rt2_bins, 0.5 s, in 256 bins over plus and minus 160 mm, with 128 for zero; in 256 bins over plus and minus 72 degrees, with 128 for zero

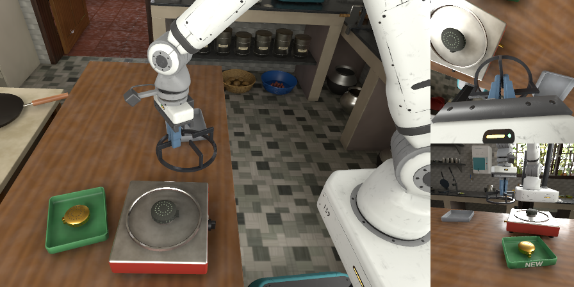R 511 -220 164, 0 0 -100, 42 -91 0, 6. Base. Camera 503 337 642, -12 -74 -66, -99 12 5

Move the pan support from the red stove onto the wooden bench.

0 113 83 68 128 128 115 255 128 128 128
